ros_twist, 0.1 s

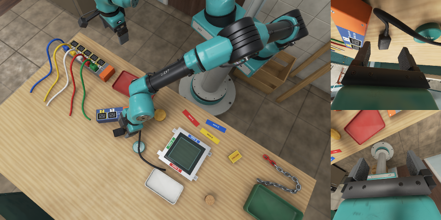R 655 -207 282, 0 0 -100, 0 -100 0, 94. L 846 61 77, 40 -18 -90, 29 96 -7, 70. Camera 885 317 895, -25 -24 -94, -75 66 4

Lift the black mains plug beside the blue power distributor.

right_twist: {linear: {x: 0.000, y: 0.000, z: 0.000}, angular: {x: 0.00, y: 0.00, z: 0.00}}
right_gripper: {position: 0.094}
left_twist: {linear: {x: 0.040, y: -0.031, z: -0.090}, angular: {x: -0.03, y: 0.12, z: -0.10}}
left_gripper: {position: 0.055}
